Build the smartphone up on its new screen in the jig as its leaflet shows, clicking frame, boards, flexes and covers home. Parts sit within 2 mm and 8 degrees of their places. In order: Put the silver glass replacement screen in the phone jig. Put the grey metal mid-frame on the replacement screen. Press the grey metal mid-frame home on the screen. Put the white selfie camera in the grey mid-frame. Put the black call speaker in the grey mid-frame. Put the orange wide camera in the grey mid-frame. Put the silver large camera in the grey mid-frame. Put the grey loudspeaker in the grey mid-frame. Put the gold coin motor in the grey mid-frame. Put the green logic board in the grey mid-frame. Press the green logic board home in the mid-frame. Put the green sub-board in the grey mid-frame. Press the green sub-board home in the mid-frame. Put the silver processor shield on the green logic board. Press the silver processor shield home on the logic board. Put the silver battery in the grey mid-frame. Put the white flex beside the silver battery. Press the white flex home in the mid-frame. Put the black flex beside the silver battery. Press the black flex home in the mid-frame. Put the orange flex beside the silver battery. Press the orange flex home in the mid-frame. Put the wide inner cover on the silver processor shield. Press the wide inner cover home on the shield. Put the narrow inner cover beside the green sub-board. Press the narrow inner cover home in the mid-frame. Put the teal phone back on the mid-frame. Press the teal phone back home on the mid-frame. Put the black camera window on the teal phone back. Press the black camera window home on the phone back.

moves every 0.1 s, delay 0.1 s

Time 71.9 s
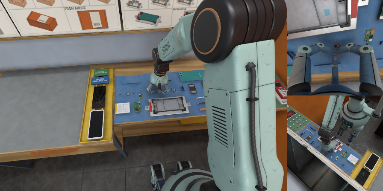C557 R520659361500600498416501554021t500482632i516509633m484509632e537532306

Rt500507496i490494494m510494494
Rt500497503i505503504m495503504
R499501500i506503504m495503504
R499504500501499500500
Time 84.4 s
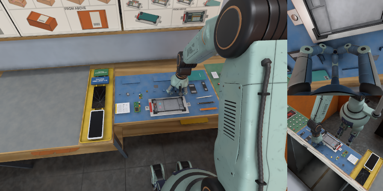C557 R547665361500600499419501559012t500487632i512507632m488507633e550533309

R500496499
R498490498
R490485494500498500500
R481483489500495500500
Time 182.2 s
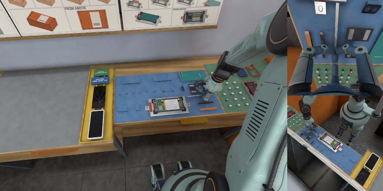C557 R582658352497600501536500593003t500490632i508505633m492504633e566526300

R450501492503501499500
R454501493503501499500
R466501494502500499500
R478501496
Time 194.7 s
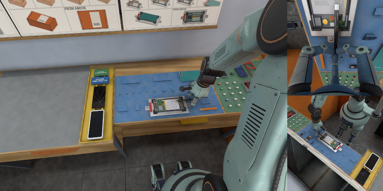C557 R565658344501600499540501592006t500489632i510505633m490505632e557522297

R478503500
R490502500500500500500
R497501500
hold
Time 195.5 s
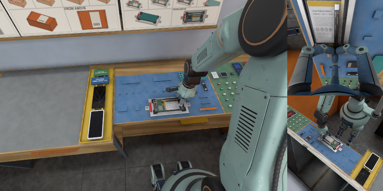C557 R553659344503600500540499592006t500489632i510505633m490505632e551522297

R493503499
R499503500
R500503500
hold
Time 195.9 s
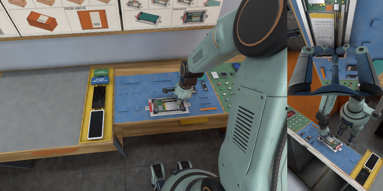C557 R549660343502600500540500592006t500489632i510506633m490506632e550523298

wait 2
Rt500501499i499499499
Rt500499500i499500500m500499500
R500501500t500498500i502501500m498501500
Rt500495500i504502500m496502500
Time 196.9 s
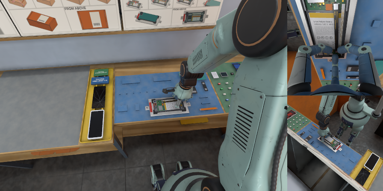C557 R549661343502600500540500592016t500484632i514508632m486508632e550523298

hold
R499500500
R498500499
R497499499i501500501
Rm499500500
R499499500
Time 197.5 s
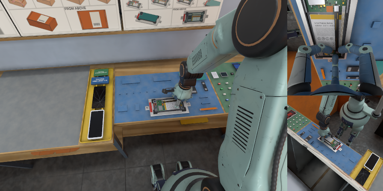C557 R548660343502600500540500592017t500484632i515509632m486508632e550523298

R500499500
Rt500499501
hold
hold
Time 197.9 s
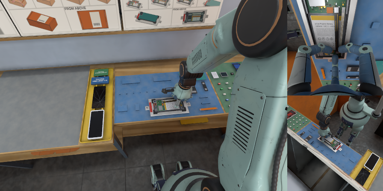C557 R548660343502600500540500592018t500483632i515509633m485508632e550523298

R500498500
R500496500
R500493500
R500492500
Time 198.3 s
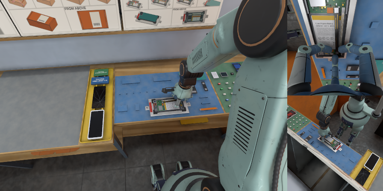C557 R548659343502600500540500592019t500483633i515509633m485508632e550522297

R500494500
hold
R500500500
hold
R497500500500500501500
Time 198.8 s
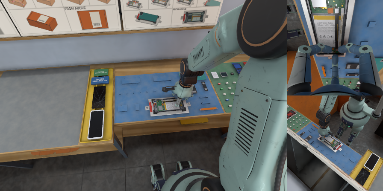C557 R548657343502600500540500592019t500483633i515509633m485508632e550521295

R480501499499500508500
R465502498498500514500
R466504499499500513500
R477506499499500510500
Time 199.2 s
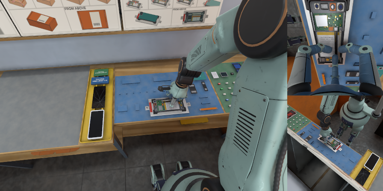C557 R538657342489599498540506592019t500483633i515509633m485508632e549521296

R488506499
R496506500
R499506500
R500506500
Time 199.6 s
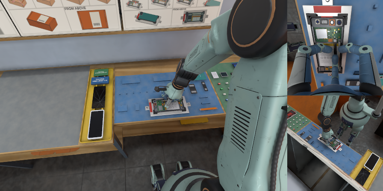C557 R533660342483599497539509591018t500483633i515509633m486508631e548523298

R500507500m499501502
R500507500
Rm497502504
R499505499i499501500m497503505
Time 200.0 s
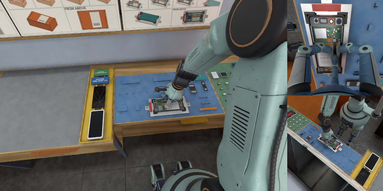C557 R534661342483599498539509592017t500483633i516508632m487507630e548524299

R499501499
R499496499m497504506
R499491499
R500489500m497503504
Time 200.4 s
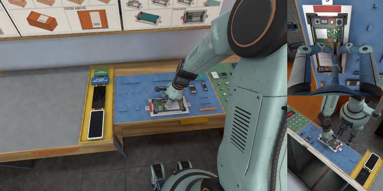C557 R533659342483599497539509592019t500483633i515509632m485509634e548523298

R501492500m500500499
Rm501498497
hold
hold
R506500499t500498500i502501501m498501500
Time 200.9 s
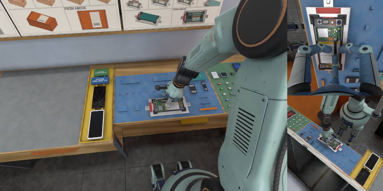C557 R533657342483598497539509591019t500482633i515509632m485509633e548522296

R515500498500500499500m498501500
R529500497500500498500i502501500
R541500496501500498500
R547500494501500497500
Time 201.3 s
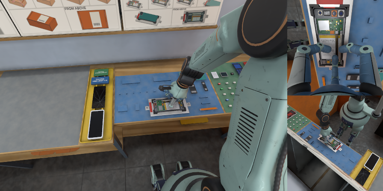C557 R540657341484599497539509591022t500481633i516510633m483509633e551521296

R549500494500500497500
R550500494500500497500
R550500494500500497500
R551500494500500497500
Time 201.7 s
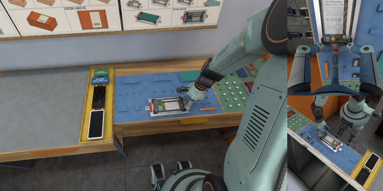C557 R561657339487599498540507592023t500480633i517510632m483510633e559520294

R551500494500500497500
R550501494500500496500
R549501494500500496500
R544501495500500497500
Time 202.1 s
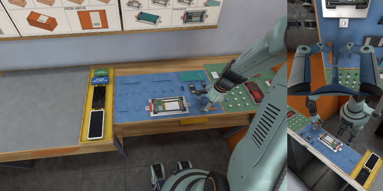C557 R583657336490600499540505592023t500480633i517510632m483510633e568521294

R538502495500500497500
R524504497
R511505499500500498500
R504504500
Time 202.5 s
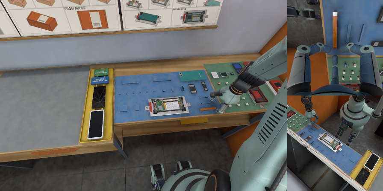C557 R598657334493600499540504592023t500480633i517510632m483510633e575523294

hold
hold
hold
R499504500500501500500
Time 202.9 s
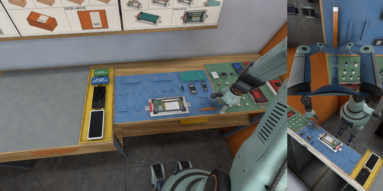C557 R600659334494600499540503592023t500480633i517510632m483510633e576524295

R498508500
R498510500
R499509500
R500508500
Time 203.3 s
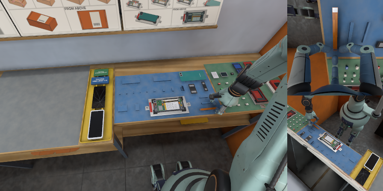C557 R599662334494600499541503591023t500480633i517510632m483510633e576525296

R500506500
R500504500
R500503500
hold
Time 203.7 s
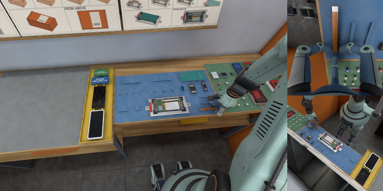C557 R599664334494600499541503591023t500480633i517510632m483510633e577527298

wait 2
Rt500506500i496498500m505497500
hold
Ri496498500
Rt500505500i496497500m505497500
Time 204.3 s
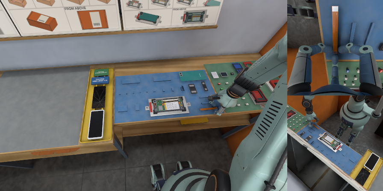C557 R599665334494600499541503591016t500485633i515509632m486508633e577527298

Ri496497500
Rt500500499i499499499m502499499
Rt500501498i497498498m503498497
hold
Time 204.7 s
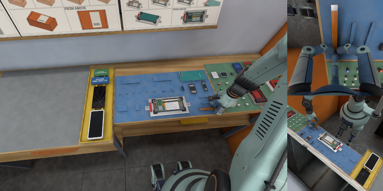C557 R599665334494600499541503591009t500488633i512507633m489506634e577527298

Rt500503499i497498499m504498498
hold
hold
Ri497498498
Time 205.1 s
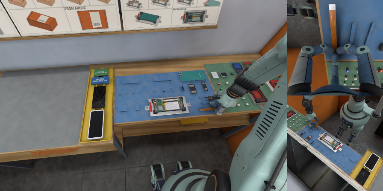C557 R599665334494600499541503591008t500488633i511507633m490505633e577527298

hold
hold
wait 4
R498495500
R495489501
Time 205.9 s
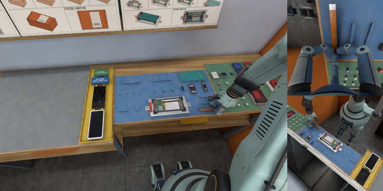C557 R599665334494600499541503591008t500488633i511507633m490505633e577527298

R484485502500501499500
R472485504500501498500
R459489507500501497500
R451495508500501497500
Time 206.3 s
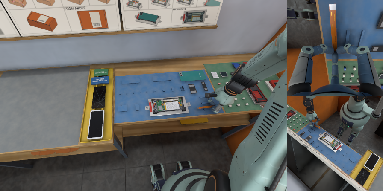C557 R593659335496600499542502591008t500488633i511507633m490505633e571523295

R447499509500501498500
R447500508500501498500
R449500508500501498500
R453501508500501498500
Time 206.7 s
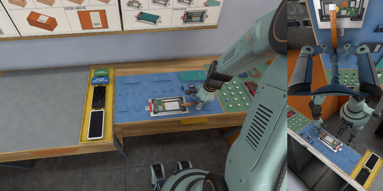C557 R571658339501600499543500590008t500488633i511507633m490505633e560521295

R465502506501501499500
R477503503501501499500
R489503501
hold
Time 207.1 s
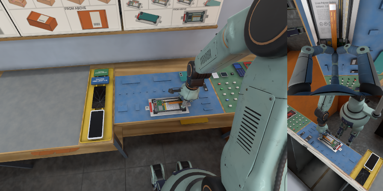C557 R555659341504600500544498590008t500488633i511507633m490505633e552521296

R500500500500500501500
hold
hold
R491501499
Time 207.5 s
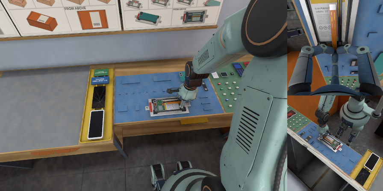C557 R554659341504600500544499590008t500488633i511507633m490505633e552521296

R483501499
R486502499500499500500
R494503499
R499503500
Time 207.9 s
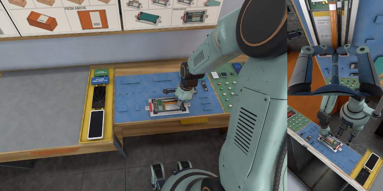C557 R550659341504600500544498590008t500488633i511507633m490505633e550521296

R500502500
R499502500
hold
hold
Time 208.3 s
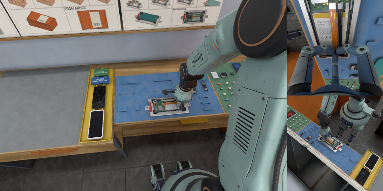C557 R549660341504600500544499590006t500489632i510506632m491505633e549522297

hold
R500500500i499499499m502499499
R501500500t500500499i499500500m500499500
R500500501t500498500i502501500m498501500
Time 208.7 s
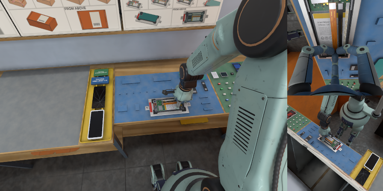C557 R549661341504600500544499590006t500489632i510506632m491505633e549522297

R498500500t500495500i504502500m496502500
Rt500494500i505503500m494504500
R498499500t500495500
Ri502501500
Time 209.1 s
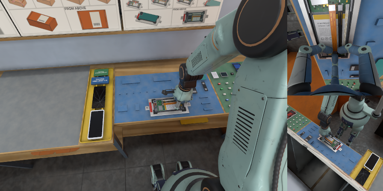C557 R549661341504600500544499590014t500485632i513508632m488507633e549522297

R499499500
hold
R500499500
hold
R500500500
hold
R500499500
R500496500
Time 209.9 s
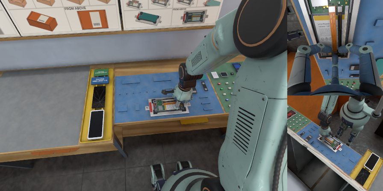C557 R548660341504600500544499590019t500482632i515509632m485509633e549522297

R500493500
R500492499
R500494500
hold
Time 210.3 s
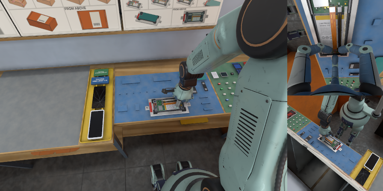C557 R548658340504600500544499590019t500482632i515509632m485509633e549520295

hold
hold
R492500499499499504500
R483500498499498508500
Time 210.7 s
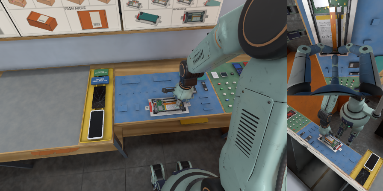C557 R548657341503600500543499590019t500482632i515509632m485509633e549520294

R472501497499498512500
R467502496499498514500
R475504497499498511500
R487505499499499507500
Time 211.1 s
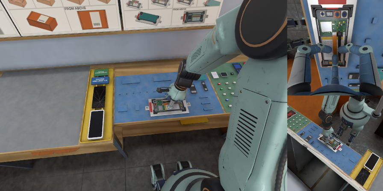C557 R536657339487599498540507591019t500482632i515509632m485509633e549521295

R496506500
R499507500
R500506499
R500506499
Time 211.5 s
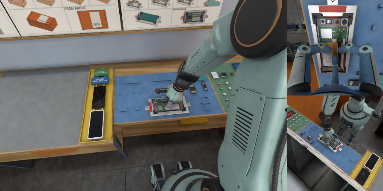C557 R534660339483598497540510591019t500482632i515509632m485508632e548522297

R499507500
R499507500
Rm498501504
R498505499
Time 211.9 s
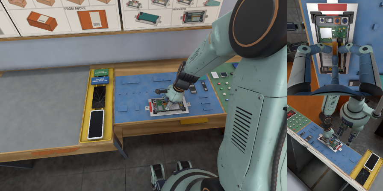C557 R534661339483599497540509591018t500482632i515509632m486508630e548523298

R498500499m497502505
R498495499m497502506
R499491500m497501505
R500489500
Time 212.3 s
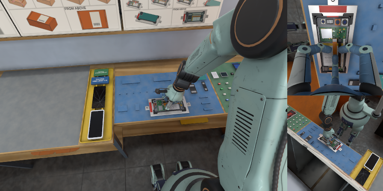C557 R534660339483599497540509591019t500482632i515509632m485509633e548522297

R500492500m501499498
hold
R500500500
hold
R501500500t500494500i506503500m495503499
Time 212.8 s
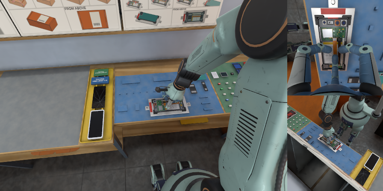C557 R534657339483598497540510591019t500482632i515509632m485509633e549520295

R506500504501496499500t500486502i513507500m488507499
R514500509502492498500
R526500516502489496500
R537500522502487495500t500497499
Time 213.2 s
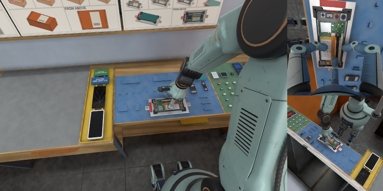C557 R537657341484599498534508594041t500471634i524514632m476514632e550521295

R543500527502486495500
R544500528502486495500t500500499
R545500528502486495500
R545500528502485495500
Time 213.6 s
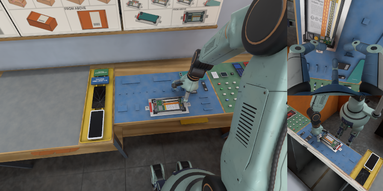C557 R556657353492600498512503599048t500468633i528516632m473516632e555524300

R540501525502485495500
R533503520502487495500
R521505513501491496500
R510507506501495497500
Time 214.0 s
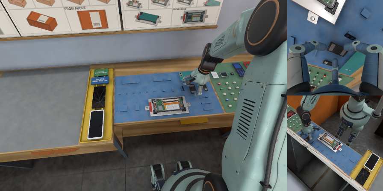C557 R571657362497600499494501600048t500468633i528516632m473516632e561530305

R503505502
R501502500500499499500
R500500500
hold
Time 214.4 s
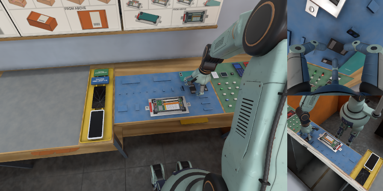C557 R574659364500600499489501599048t500468633i528516632m473516632e562531307

hold
R500503500
R500507499
R500510499
R499510499
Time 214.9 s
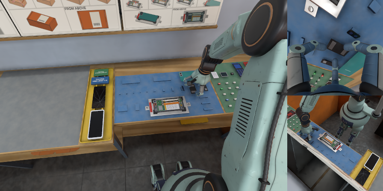C557 R574661364500600499489501599048t500468633i528516632m473516632e562532307

R499509499
R500506500
R500504500
R500503500
